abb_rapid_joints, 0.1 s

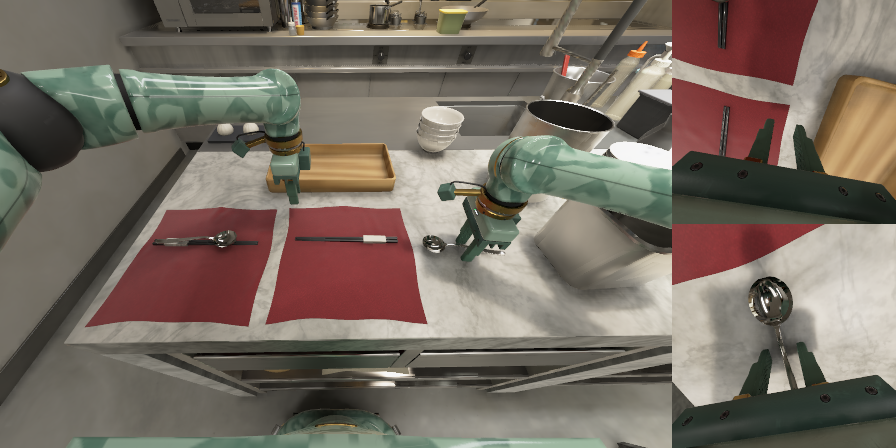R joints 91 60 -90 115 117 -104 4, 441 -276 12, 0 0 -100, 99 -11 0, 36. L joints 109 18 -109 75 132 -93 -7, 564 98 54, 1 0 -100, 100 1 1, 28. Torso joints 313. Base. Head 0 49. Camera 154 0 416, 66 0 -75, 0 -100 0
T_ROB_R: MoveAbsJ [91.5,59.5,-89.9,114.6,117.4,-104.1,4.1], vmax, fine, tool0;
T_ROB_R: g_MoveTo 35.7;
T_ROB_L: MoveAbsJ [109.3,17.9,-108.5,75.0,132.2,-93.3,-7.3], vmax, fine, tool0;
T_ROB_L: g_MoveTo 27.8;
Set_torso [313.3];
Set_base [0.0,0.0,0.0];
Set_head [0.1,48.8];

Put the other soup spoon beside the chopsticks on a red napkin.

T_ROB_R: MoveAbsJ [90.9,59.5,-89.9,114.5,116.8,-103.7,3.8], vmax, fine, tool0;
T_ROB_R: g_MoveTo 35.8;
T_ROB_L: MoveAbsJ [109.3,17.8,-108.5,74.9,132.3,-93.4,-7.4], vmax, fine, tool0;
Set_base [0.0,0.1,0.0];
